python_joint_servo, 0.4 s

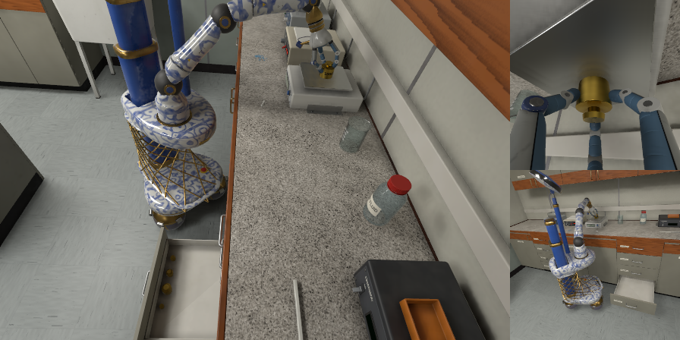R joints -61 37 -9 47 -12 70 -23, 481 505 862, 48 17 -86, 11 96 25, 47, tips 0 -33 146, 26 17 147, -25 15 147. Torso joints 342. Camera 987 -502 1402, -42 51 -75, 71 70 8
arm.servo_j([-1.065, 0.652, -0.161, 0.828, -0.210, 1.230, -0.408])
arm.gripper.move(0.047)
arm.move_thumb(0.000, -0.033, 0.146)
arm.move_index(0.026, 0.017, 0.147)
arm.move_middle(-0.025, 0.015, 0.147)
torso.move(0.342)

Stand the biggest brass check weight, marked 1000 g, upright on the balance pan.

arm.servo_j([-1.080, 0.621, -0.162, 0.827, -0.218, 1.264, -0.405])
arm.gripper.move(0.052)
arm.move_thumb(0.000, -0.038, 0.146)
arm.move_index(0.029, 0.018, 0.147)
arm.move_middle(-0.028, 0.016, 0.146)
